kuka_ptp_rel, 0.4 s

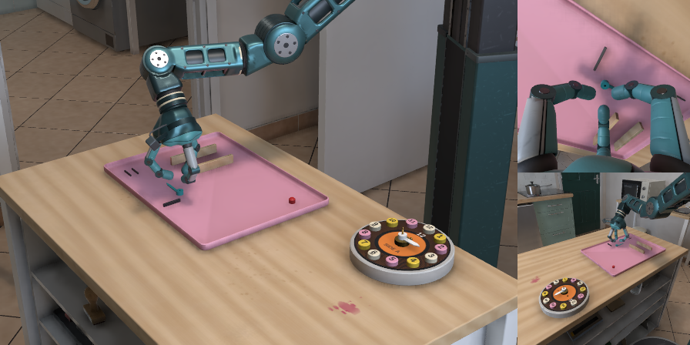R joints -7 45 47 39 -102 79, 576 128 40, 0 0 -100, 39 -92 0, 27, tips 0 -22 137, 18 11 137, -19 11 137. Torso joints 680. Base. Camera 684 1746 860, -15 -88 -45, -98 18 -2

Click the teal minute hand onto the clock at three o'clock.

PTP_REL {A1 -0.02, A2 1.82, A3 -6.41, A4 -0.51, A5 3.58, A6 -2.89}
